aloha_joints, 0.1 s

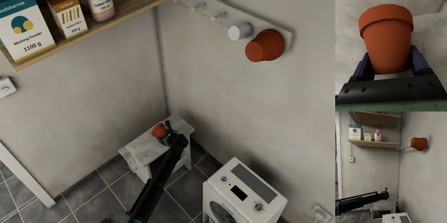R joints 66 166 163 56 -72 -78, 497 -662 533, 85 4 -53, 4 -100 0, 69. Torso joints 160. Base. Camera -378 -124 1878, 56 -37 -74, -63 -77 -9
[1.159, 0.166, 0.163, 0.979, -1.261, -1.369, 0.73, 0.160, 0.000, 0.000, 0.000]

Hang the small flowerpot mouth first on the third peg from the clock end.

[1.158, 0.166, 0.163, 0.979, -1.261, -1.369, 0.63, 0.175, 0.000, 0.000, 0.000]
